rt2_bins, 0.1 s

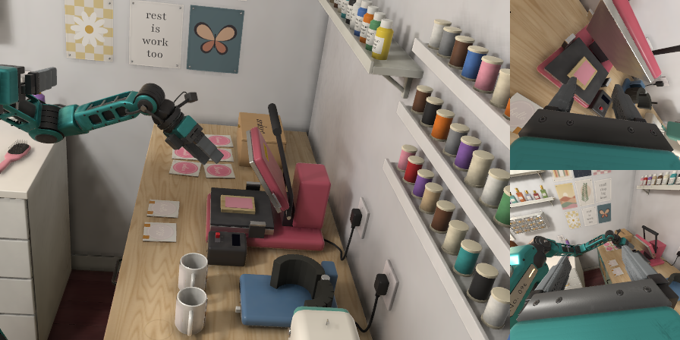R 334 -57 530, 5 98 -20, 100 -4 6, 94. L 603 389 198, 75 5 -66, 49 -72 49, 66. Camera 727 -907 869, -1 88 -47, 99 7 11

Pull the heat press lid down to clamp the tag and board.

0 128 128 128 128 128 128 0 136 129 142 114 125 141 76
